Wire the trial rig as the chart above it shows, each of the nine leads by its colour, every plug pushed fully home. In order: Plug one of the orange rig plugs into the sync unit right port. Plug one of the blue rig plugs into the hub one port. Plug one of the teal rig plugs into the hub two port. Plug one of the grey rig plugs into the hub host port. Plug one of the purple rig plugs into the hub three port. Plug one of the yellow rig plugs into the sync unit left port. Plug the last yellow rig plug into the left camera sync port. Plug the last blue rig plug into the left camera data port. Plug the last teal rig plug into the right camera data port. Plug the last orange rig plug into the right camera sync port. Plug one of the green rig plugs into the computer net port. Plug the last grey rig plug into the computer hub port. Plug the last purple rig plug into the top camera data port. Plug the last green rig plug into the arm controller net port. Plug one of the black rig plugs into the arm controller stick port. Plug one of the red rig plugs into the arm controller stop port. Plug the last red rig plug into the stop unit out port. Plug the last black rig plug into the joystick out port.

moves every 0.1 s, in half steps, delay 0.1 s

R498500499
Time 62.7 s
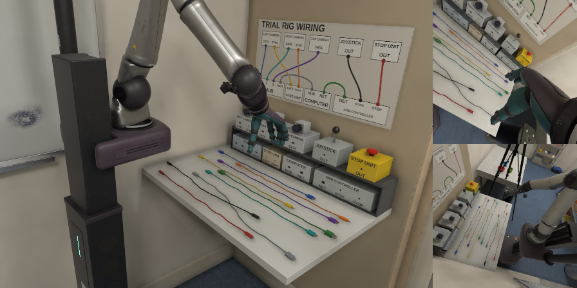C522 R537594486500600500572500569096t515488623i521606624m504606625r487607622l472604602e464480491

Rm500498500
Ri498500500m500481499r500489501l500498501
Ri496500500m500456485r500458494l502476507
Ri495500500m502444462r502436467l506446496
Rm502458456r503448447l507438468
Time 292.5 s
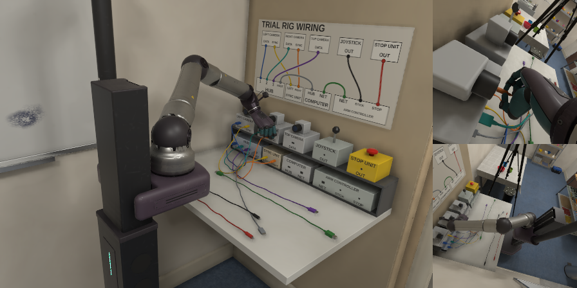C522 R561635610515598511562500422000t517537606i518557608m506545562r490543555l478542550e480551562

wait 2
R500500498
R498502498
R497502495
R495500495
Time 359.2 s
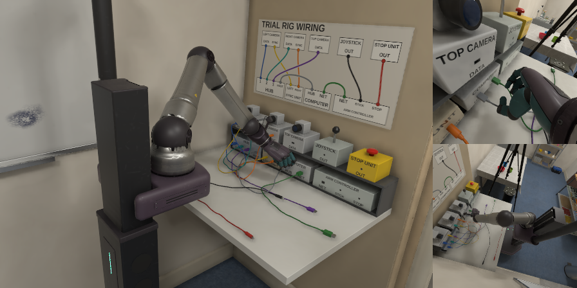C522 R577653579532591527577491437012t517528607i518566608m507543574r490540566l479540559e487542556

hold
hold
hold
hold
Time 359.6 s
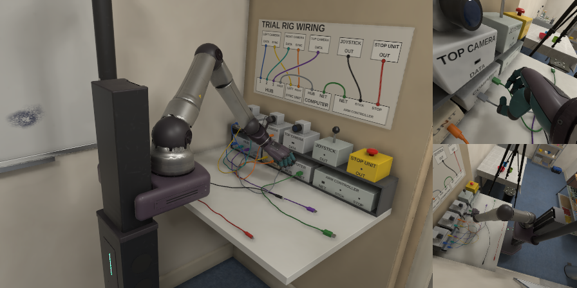C522 R577653579533590527578491437012t517528607i518566608m507543574r490540566l479540559e492540552

R504494480490490500500
R509490463478480500500t500497500i500503500
R514488450469470500500
R517490446465466499500
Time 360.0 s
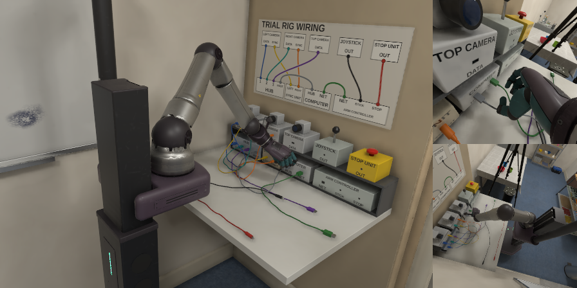C522 R578652576531592523581487443013t517527607i518567608m507543574r490540566l479540559e492539552

R517492446465466499500e501492494
R517492446464466499500
R517490446465466499500
R517490444464464499500t500500499
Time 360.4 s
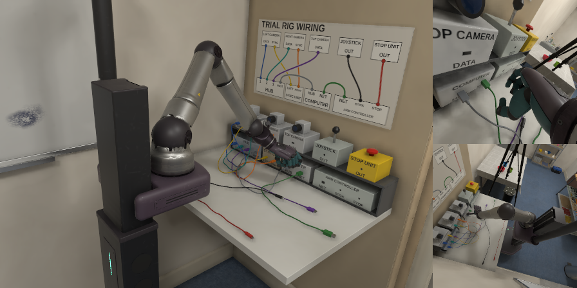C522 R580651567528595510590478463016t517525607i518569608m507543574r490540566l479540559e492538551

R517490446465464499500
R517492444465464499500
R517492444466466497500
R515492444466466497500
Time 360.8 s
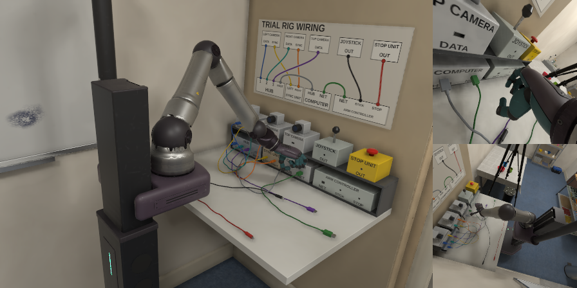C522 R583650559527596497595473486016t517525606i518569608m507543574r490540566l479540559e490537551

R515494446464466499500e519490485
R515494446464466499500e539478469
R515494444465464499500e552472455
R517492444465464499500e554470452
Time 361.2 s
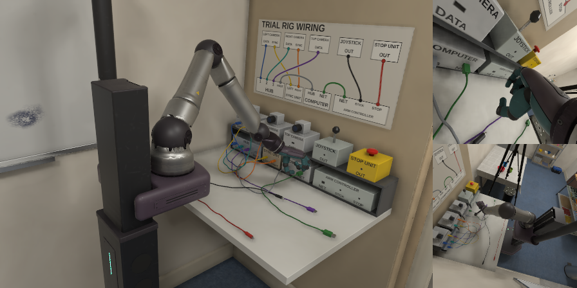C522 R586649550530594483595471510016t517525606i518569608m507543574r490540566l479540559e492537550

R515492446465464499500e548474454
R515492446465464499500e548476454
R515494446465464499500e547478450
R515494444465466499500e549478446
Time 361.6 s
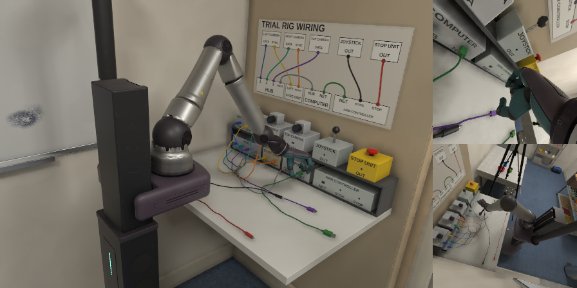C522 R588648541534590472591476534016t517525606i518569608m507543574r490540566l479540559e500532542

R515494444465466499500e548480442
R515494446465466499500e546480442
R515496446465464499500e544484443
R513500443466464497500e540490451
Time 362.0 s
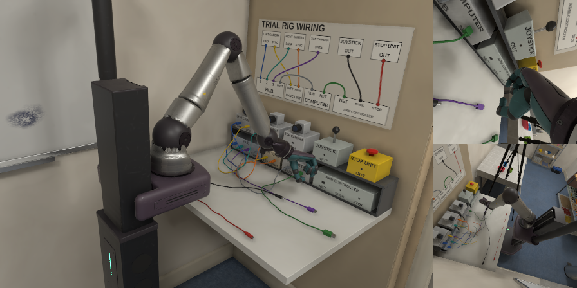C522 R591647532541583462583484554016t517525606i518569608m507543574r490540566l479540559e507529534

R513514443466464497500e547502456
R512530447467466500500e556514462
R510548457474474499500e560530477
R508560471482482500500e556544495
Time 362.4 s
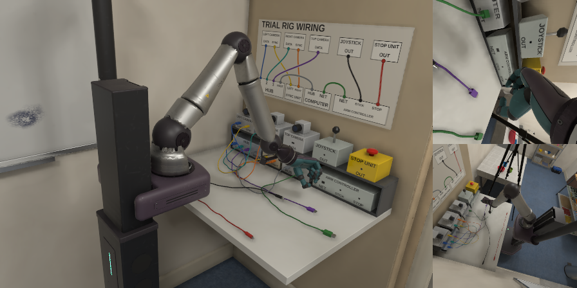C522 R594649523549575456570495571016t517525606i518569608m507543574r490540566l479540559e515528526

R503562482490490500500
R500552490
R499534494
hold
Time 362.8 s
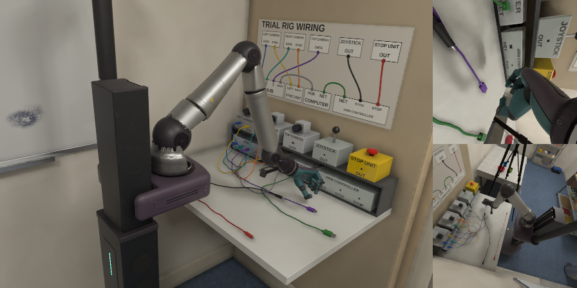C522 R594658520552572454566500575016t517525606i518569608m507543574r490540566l479540559e523535526

hold
hold
hold
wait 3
R498514502500502500500
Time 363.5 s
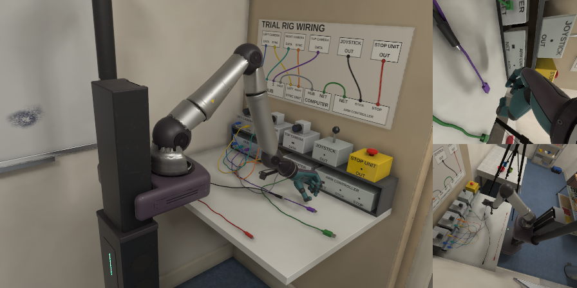C522 R594660520552572454566500575016t517525606i518569608m507543574r490540566l479540559e524537526

R495530505500504500500
R492546509500504500500
R492552509500504500500e514550533
R495548507500504498500e514548531
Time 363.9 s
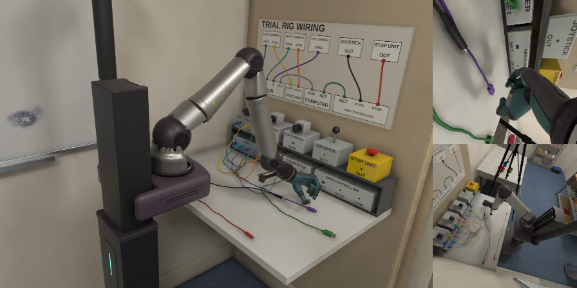C522 R594665521551572453567500574016t517525606i518569608m507543574r490540566l479540559e525540528

R495542503
R498532502
R498524500
R498518500
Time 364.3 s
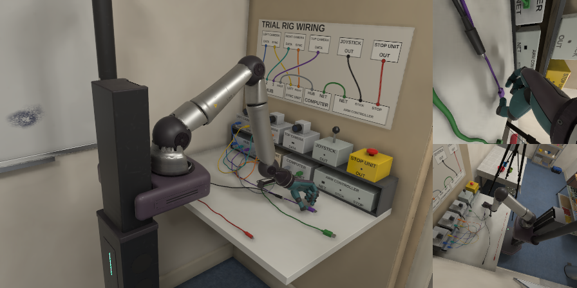C522 R593671522551572453568500573016t517525606i518569608m507543574r490540566l479540559e528547532

R498514498
hold
hold
hold
Rt500504500i500495500
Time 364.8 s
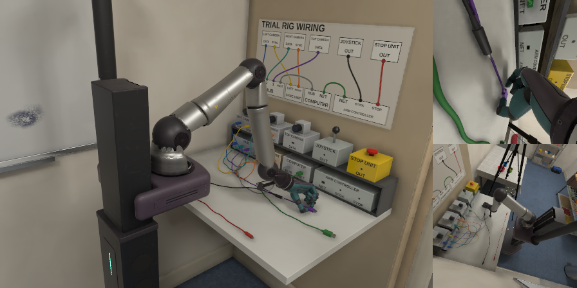C522 R593673522551572453568499573015t517525606i517569608m507543574r490540566l479540559e529549533

hold
hold
Rt501503500i501495500
hold
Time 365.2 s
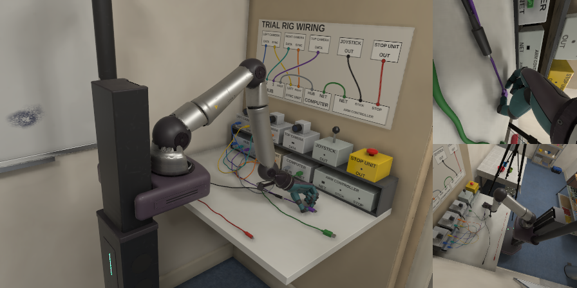C522 R594673522551572453568499573010t517529606i518565607m507543574r490540566l479540559e529549533

Ri501495500
Rt500502501i500496501
Rt500502501i500496501
Rt500499500i500499500
Rt501501499i501498499m500500499r500500499l500500499
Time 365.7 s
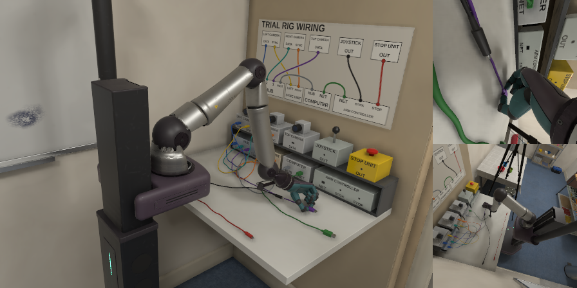C522 R593673523551572453568499573006t517531607i518561608m507543574r490540566l479540559e529549533

Rt501504497i501496497m500500497r500500497l500500497
Rt501505498i501495498
Ri501495498m500500497r500500497
Rt501505499i501494498m500500497r500500497l501501498
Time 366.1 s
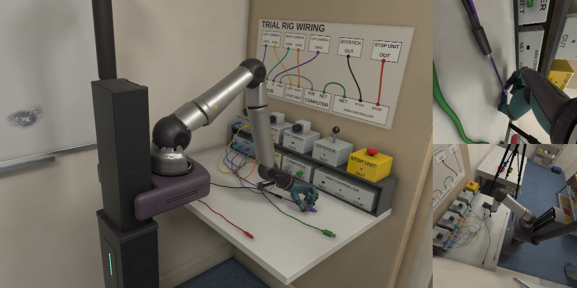C522 R594673522551572453568499573005t518532605i518561607m507543571r490540563l479540557e529549533

Rm500500497l501501498
Ri501493498m500500497r500500497l501501498
Rm500500497r500500497l500500498
hold
Rm500500497r500501497l500500498
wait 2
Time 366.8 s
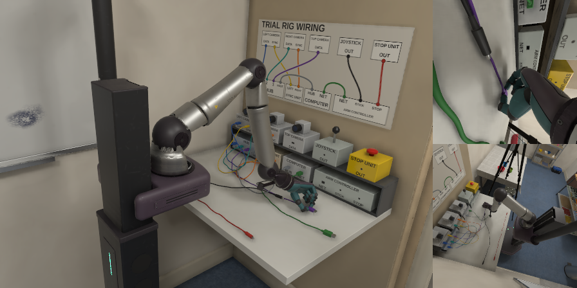C522 R593673522551572453568499573004t517533606i518561608m507544566r490541558l479541553e529549533

Rm500501498r499501499l500501499
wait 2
R496492499t501511495i502488494r500501500
R493480503t502518489i504481488m500500501r500501501l500500501
R491462506t503522486i505478484r500501500
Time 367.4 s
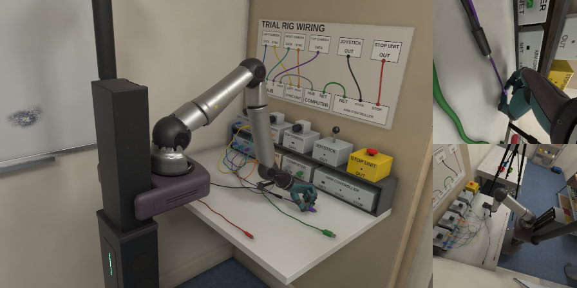C522 R593673522551572453568500573005t518532606i518560608m507545563r490542557l478542552e529549533

R488444510t502520489i504480488m500501499r500501499l500500499e464452499
R485422515t501516492i503484491m500501498r500501498l500501498e448434496
R482404521t501511495i502488494e433418491
R477384524500498500500t501511494l500500499e416404481
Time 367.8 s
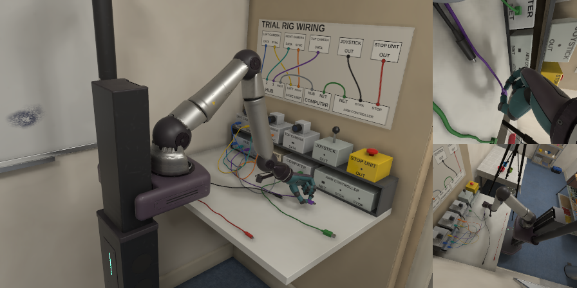C522 R591664524551572453568500573005t517533607i519560609m507545562r490543556l478542551e524542532

R472374529500494502500i501488493e406398471
R467380534500482500500
R462398537500472500500
R463432532500466500500e471436421
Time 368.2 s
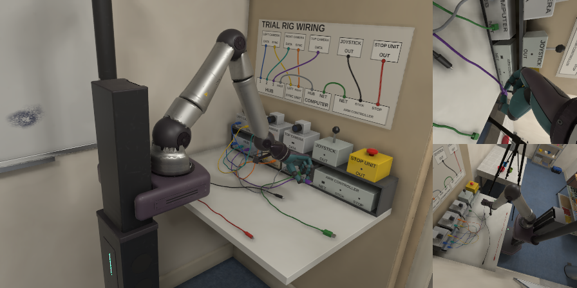C522 R587645530554572456564500577005t518532607i518560609m507545562r490543555l478542550e511526528

R471460525500466502500t501514492i503486491l501500501e508456406
R476480518500468502500t501516491i503484490m500500501e542472382
R480488517500470500500t502519489i504482488e564486360
R481492515500470500500t502521488i504480486e574500343
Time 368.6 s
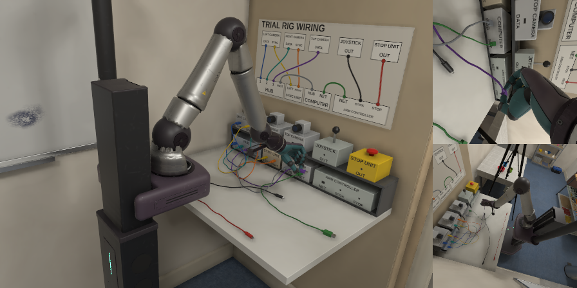C522 R583638535560572465549501587005t518533607i519560609m507545562r490543555l478542551e509518515

R481492515502470500500t503523486i504478484e575516335
R483490515502470500500t503524485i505477483e572532331
R480492519502466500500e572552319
R477490522502462498500e568572312
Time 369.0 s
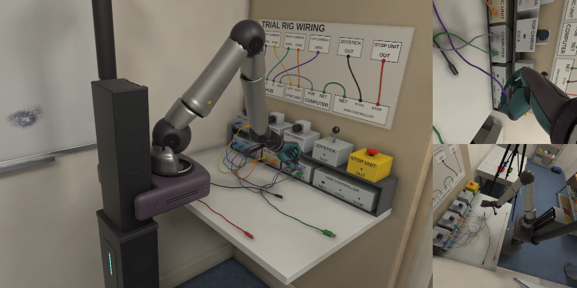C522 R580638538565572475534501594005t518533607i518560609m507545563r490543555l478542551e520519490

R475488524502456498500e557588314
R475486526504454499500e544594329
R472486527504450499500e529590355
R472486529504448499500e517580383
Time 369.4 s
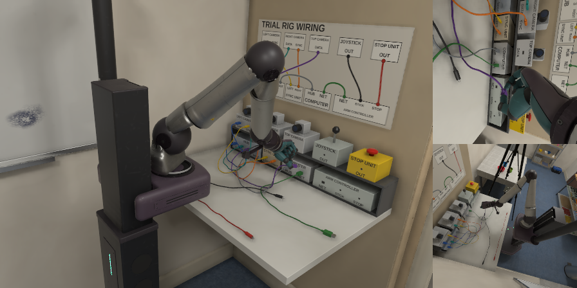C522 R576637542569572491512501599005t518533607i518560609m507545563r490543555l478542551e529530463

R470488529502448498500e508564410
R470490529502448500500e501550433
R468492528502448500500e499538451
R470492529502448500500e500528467
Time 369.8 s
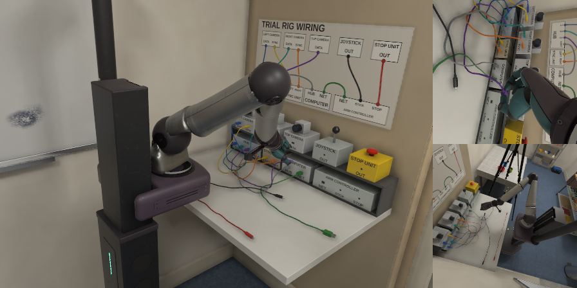C522 R571635547569572511484501599005t518533607i518560609m507545563r490543555l478542551e531541447

R470492529500448500500e501516484
R471492533500448500500
R475490546502450500500
R481490566502450500500e521482561
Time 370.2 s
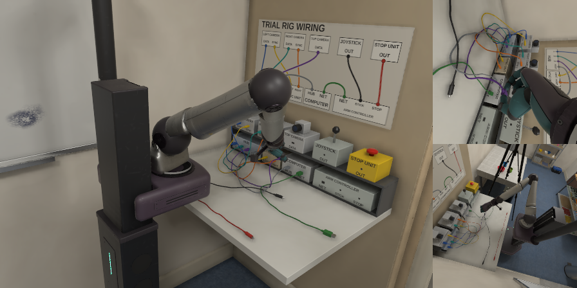C522 R567634553563572530456501590005t518533607i518560609m507545563r490543555l478542551e531544444

R494494591500458500500e532476594
R514496613500472500500t502520488i504480487m500500499e538476626
R533498621500484500500t501516491i503484490m500500498r500501499l500500499e536480640
R549498616t501511494i502488493e528486636
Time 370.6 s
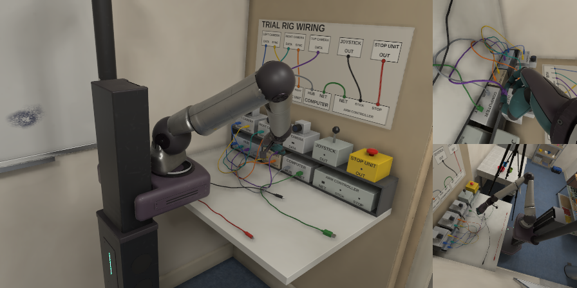C522 R566633568555572543438500579005t518532607i518560609m507545563r490543555l478542551e536541456

R554498596t501513493i502487492e520494616
R555496574t502515492i503485490m500500501
R547496552t502518490i504483488r500499501l500500501
R537496538t501513493i503487492
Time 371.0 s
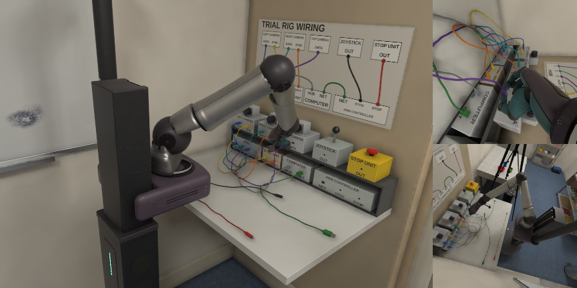C522 R575633583554572544437500577005t518532607i518560609m507545562r490544555l478542550e540539475

R526498523t501511494i503488493
R514498513
Rl501500500
hold
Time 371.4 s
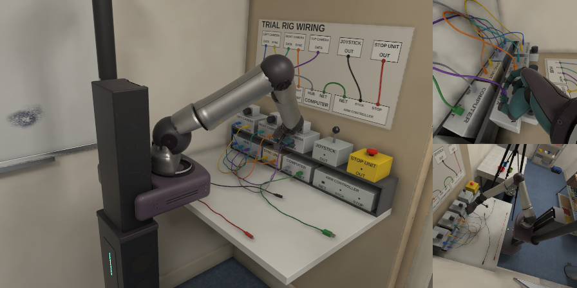C522 R579633587554572544437500577005t518533606i521560609m507546562r490543556l478542551e540540482

hold
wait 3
R504498503501504506500
R509496506502504513500
R511494508502504513500
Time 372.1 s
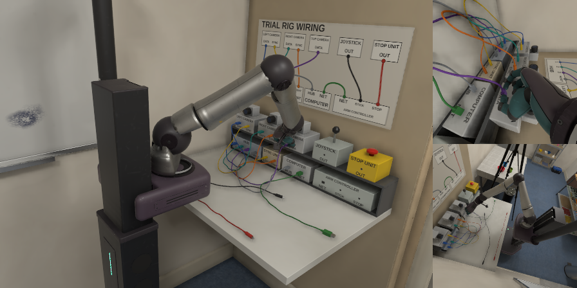C522 R580633587553573543438499578005t518533606i521560609m507546562r490543556l478542551e540540482

R511494508
R507498505502502502500
R505498505
R506500503
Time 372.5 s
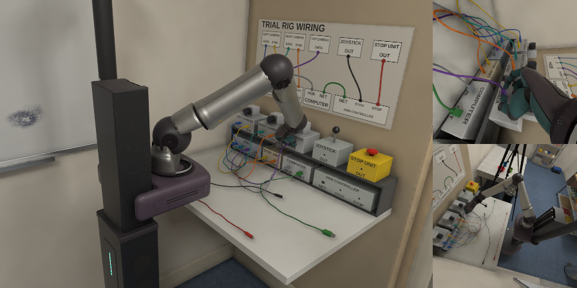C522 R581633589551575543439496579005t518533606i521560609m507546562r490543556l478542551e540540485

R507498504
R506498503t502511495
R506498503
Rt502514493i500486491
